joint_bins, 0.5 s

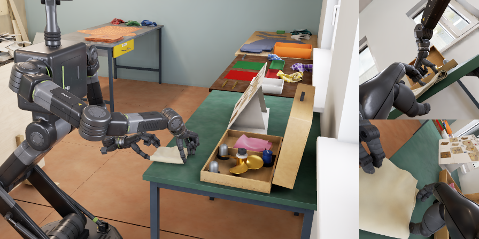R joints 73 16 -84 67 -97 45 139, 572 32 817, 24 -3 -97, 13 99 0, 60, tips 15 9 124, 24 84 125, 6 84 125, -10 40 66, -21 39 59. L joints 0 21 -53 104 -96 -50 104, 415 47 807, 88 -10 -47, -46 5 -88, 60, tips 15 -9 124, 24 -84 125, 6 -84 125, -10 -40 66, -21 -40 59. Torso joints 283. Base. Camera 930 -1431 1556, -24 90 -36, 96 27 2

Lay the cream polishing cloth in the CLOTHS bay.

128 128 128 128 128 128 128 159 128 128 128 128 128 128 128 128 128 128 128 128 128 128 128 133 121 128 120 128 129 128 158 128 128 128 128 128 128 128 128 128 128 128 128 128 128 128 128 128 128 128
